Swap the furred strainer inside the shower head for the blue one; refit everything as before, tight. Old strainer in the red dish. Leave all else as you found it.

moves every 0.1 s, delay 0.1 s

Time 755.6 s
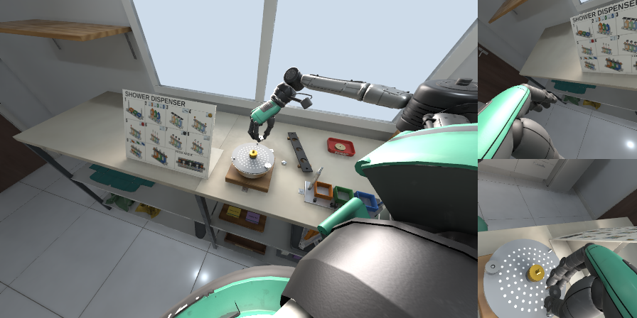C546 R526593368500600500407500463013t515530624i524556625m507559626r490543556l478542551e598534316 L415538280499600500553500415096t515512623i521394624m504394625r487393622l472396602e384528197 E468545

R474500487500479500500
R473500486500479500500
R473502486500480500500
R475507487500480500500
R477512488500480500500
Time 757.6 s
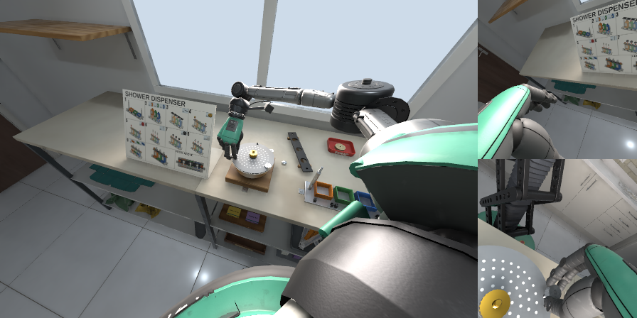C546 R502604356500600500461500408013t515530625i524556626m506559626r490543556l478542551e571540329 L415538280499600500553500415096t515512623i521394624m504394625r487393622l472396602e384528197 E468545

Rm499490495
R500500500500499499500
R500501501
R500502501501500500500
R500503500
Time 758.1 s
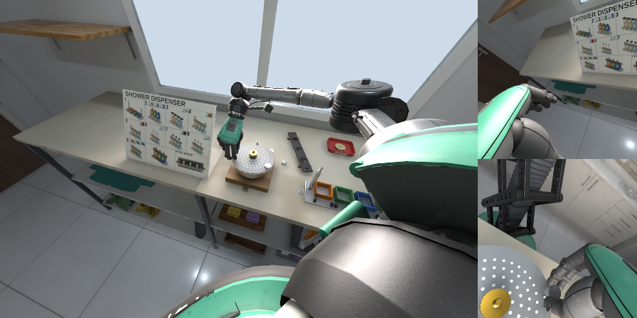C546 R502604356500600500462500407013t515530625i523556626m506559626r490543556l478542551e570540329 L415538280499600500553500415096t515512623i521394624m504394625r487393622l472396602e384528197 E468545

R500504499t500518494i499493497
R500507500
R500508500i499493497
Rm499489495
Rt501519494i498492497
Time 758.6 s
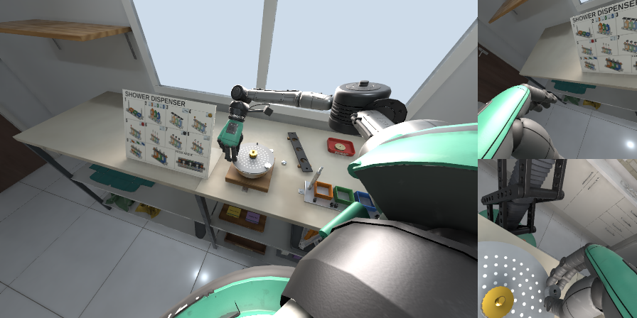C546 R502607356500600500462500408013t515530625i524556625m506559626r490543556l478542551e570541329 L415538280499600500553500415096t515512623i521394624m504394625r487393622l472396602e384528197 E468545

Rt501521493i498492497m500488494
Rt501522493i498491497
Rt501523493
R501501502t501523492m499487494
R502501504500498500500
R502501504500492499500
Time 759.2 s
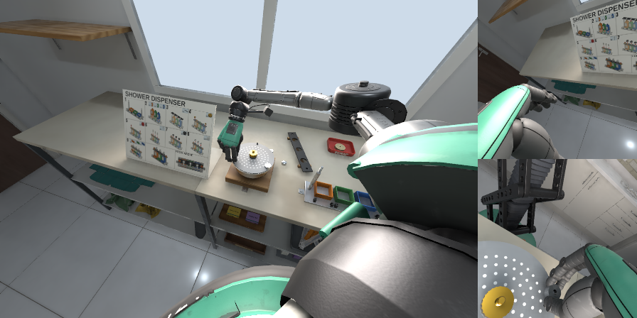C546 R502607356500600500462500408012t516530625i525556626m507559625r490543556l478542551e570541329 L415538280499600500553500415096t515512623i521394624m504394625r487393622l472396602e384528197 E468545

R502501503500487499500i497489496m498486493
R501501503500496500500
R501501503500513500500e510497498
R502501502501533500500
R502501502501548500500
